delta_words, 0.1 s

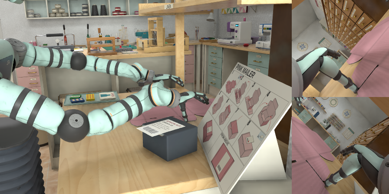R 174 323 991, 51 82 27, 73 -57 37, 81, tips 14 -13 103, 18 88 105, 3 89 106. L 122 324 1313, 56 83 -2, -83 56 5, 81, tips 16 19 100, 18 -89 104, 3 -90 105. Base. Camera 1142, -1 26 97, 100 3 0

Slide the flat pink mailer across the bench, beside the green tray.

R right 2 down 5 away 1 tipaway 0t494493497i500501500m500500500 L right 3 down 5 away 2 tipnear 1 tipright 1t509499501i500500500m500501500 B490491495
